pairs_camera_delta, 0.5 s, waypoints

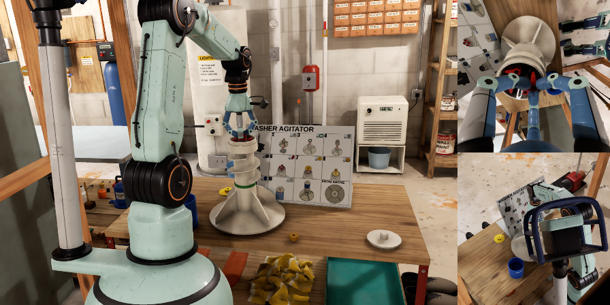R 38 -50 1264, 6 94 33, -87 21 -45, 11, tips 0 -14 132, 11 6 132, -12 7 132. Base. Camera 1409, -7 -94 -33

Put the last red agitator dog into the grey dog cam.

position x=+1 y=+11 z=+4 rotation rx=+0.1 ry=+0.0 rz=+0.0 grip=-11 thumb thumb_x=+0 thumb_y=+1 thumb_z=-1 index index_x=-3 index_y=-2 index_z=-2 middle middle_x=+2 middle_y=-1 middle_z=-1
